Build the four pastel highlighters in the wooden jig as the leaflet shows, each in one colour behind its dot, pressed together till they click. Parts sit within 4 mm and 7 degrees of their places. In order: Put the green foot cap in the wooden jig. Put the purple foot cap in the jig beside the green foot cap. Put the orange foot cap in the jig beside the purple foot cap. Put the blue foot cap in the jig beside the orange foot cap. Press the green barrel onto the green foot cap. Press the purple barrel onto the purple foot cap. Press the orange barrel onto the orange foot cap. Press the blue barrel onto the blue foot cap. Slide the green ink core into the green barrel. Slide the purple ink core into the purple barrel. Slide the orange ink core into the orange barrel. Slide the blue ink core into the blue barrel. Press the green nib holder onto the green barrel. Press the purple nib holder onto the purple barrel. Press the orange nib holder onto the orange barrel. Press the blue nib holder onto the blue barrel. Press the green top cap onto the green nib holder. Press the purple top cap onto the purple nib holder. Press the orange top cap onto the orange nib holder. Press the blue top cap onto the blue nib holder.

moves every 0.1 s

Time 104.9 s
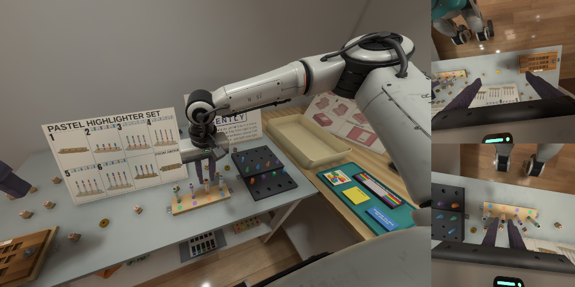C542 R488608317500600500405500469026e561520316 L397560273500600500406500467128e367519209 E481542

R503496503
R507490507
R515491515
R526498525e523501497
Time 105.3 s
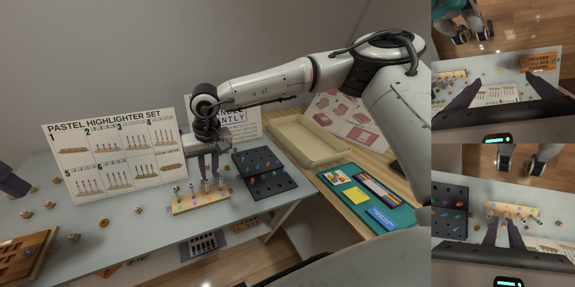C542 R492605320500600500405500469026e565520315 L397561273500600500406500467128e367519209 E481542

R534505532e528504496
R536509534e528508496
R536512534e525510496
R536513535
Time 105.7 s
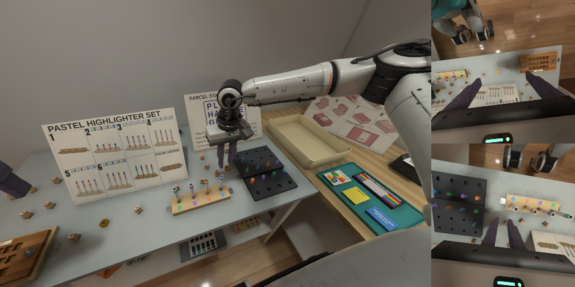C542 R507608335500600499405500469026e577523313 L397561273500600500406500467128e367519209 E481542

R535514534
R534514532
R530514528
R523515522
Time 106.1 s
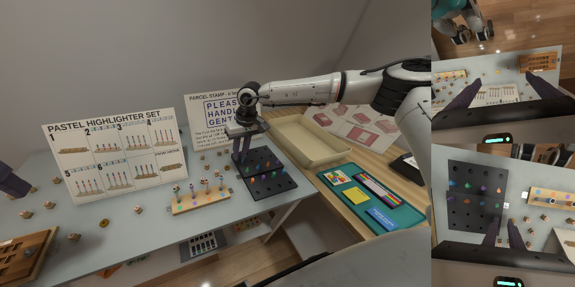C542 R522615349500600499405499469026e584528312 L397561273500600500406500467128e367519209 E481542

R514516514
R506515506
R501511501
hold
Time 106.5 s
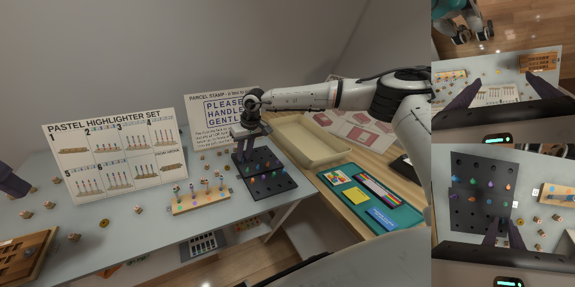C542 R526621353500600499405500469026e585532312 L397561273500600500406500467128e367519209 E481542

hold
hold
R500500500500500500474
hold
hold
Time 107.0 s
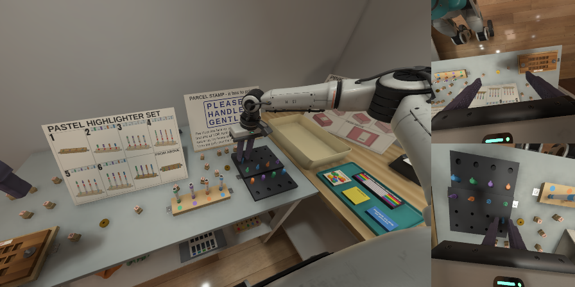C542 R526621353500600499405500469022e585532312 L397561273500600500406500467128e367519209 E481542

hold
hold
hold
R500493500
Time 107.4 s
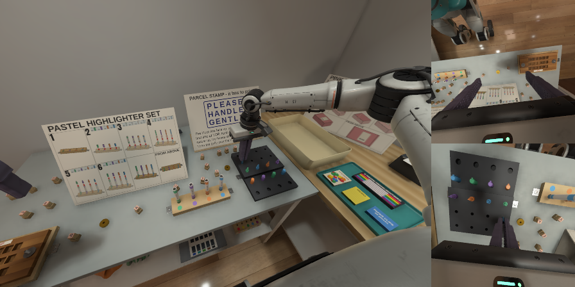C542 R526621353500600499405500469006e585532312 L397561273500600500406500467128e367519209 E481542

R500479500e502487497
R499465500
R498454498
R493452491
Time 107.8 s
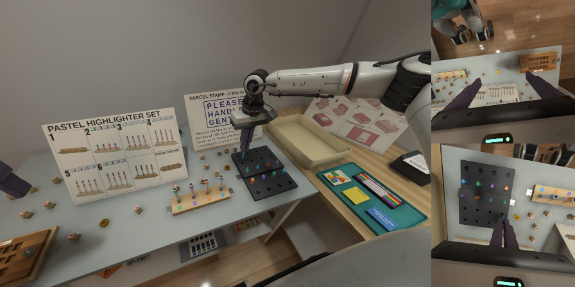C542 R525604352500600500405500469006e586525310 L397561273500600500406500467128e367519209 E481542

R485456480
R477465471
R472476464e490483499
R469486460e487485500
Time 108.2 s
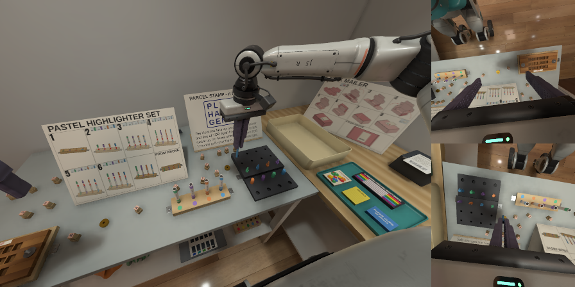C542 R514590338500600500405501469006e584517309 L397561273500600500406500467128e367519209 E481542

R468491459e484488502
R470496462e483491503
R475502468e484494503
R483509478
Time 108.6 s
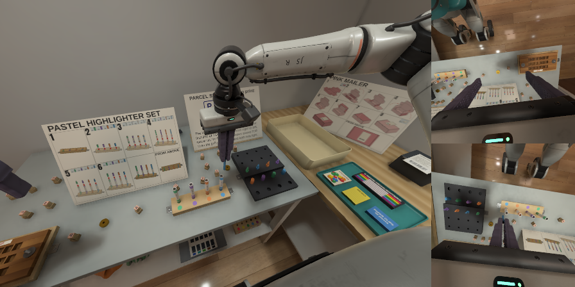C542 R502589323501600500405501469006e576512310 L397560273500600500406500467128e367519209 E481542

R491513490
R497512497
hold
R500501500
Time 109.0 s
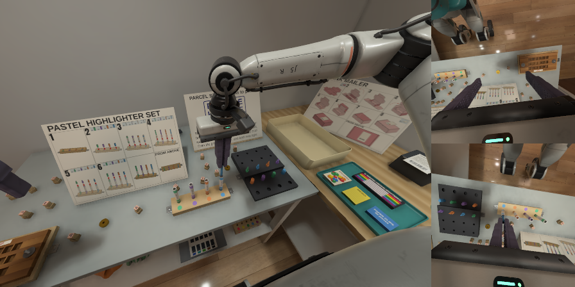C542 R501593321500600499405500469006e574514311 L397560273500600500406500467128e367519209 E481542

hold
hold
R500502501
R500504501
R500508500
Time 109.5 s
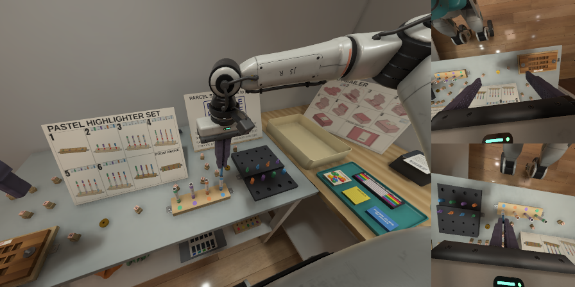C542 R501594322500600500405500469006e574514311 L397560273500600500406500467128e367519209 E481542

R501512500
R501517500
R500519500
R500520499
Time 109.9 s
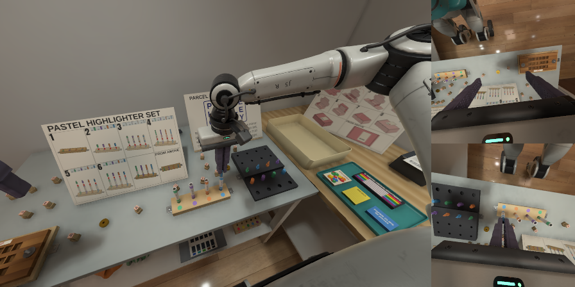C542 R501602321500600499405500469006e574518313 L397560273500600500406500467128e367519209 E481542

R500518500
R500513500
R500508500
R500505499
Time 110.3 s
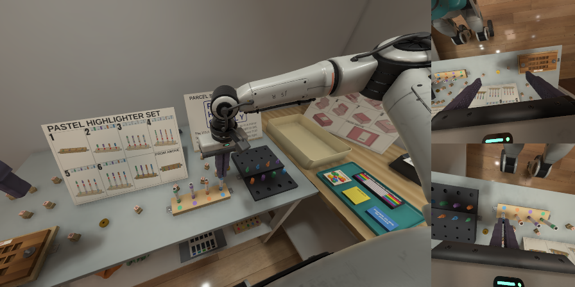C542 R501607321500600499405500469006e573520314 L397560273500600500406500467128e367519209 E481542

hold
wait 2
R500499501500500500520
Re499495499
R500500500
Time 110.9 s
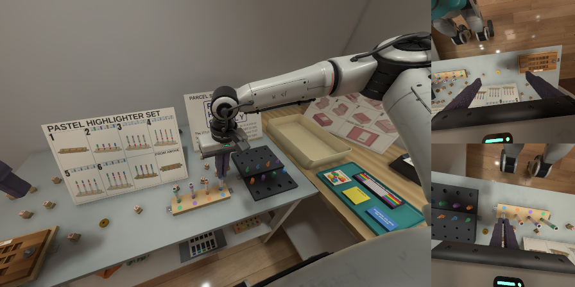C542 R501608321500600500405500469006e573520313 L397560273500600500406500467128e367519209 E481542

hold
hold
hold
R502496501
